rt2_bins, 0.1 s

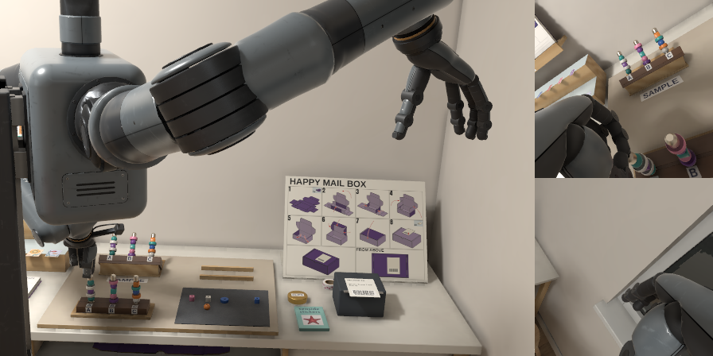R 497 -348 605, 0 0 -100, 100 0 0, 96, tips 17 -13 122, 29 106 123, 6 107 125, -18 107 121. L 96 361 108, 2 -1 -100, -11 -99 0, 0, tips 17 -39 106, 24 -49 107, 6 -44 71, -13 -41 63. Base. Camera -92 -1062 782, 40 87 -28, 91 -40 5

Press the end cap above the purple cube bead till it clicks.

0 128 128 128 128 128 128 0 128 128 128 128 128 128 128 128 128 128 128 128 128 128 131 128 128 128 254 128 132 129 128 123 129 128 128 129 128 128 129 128 128 128
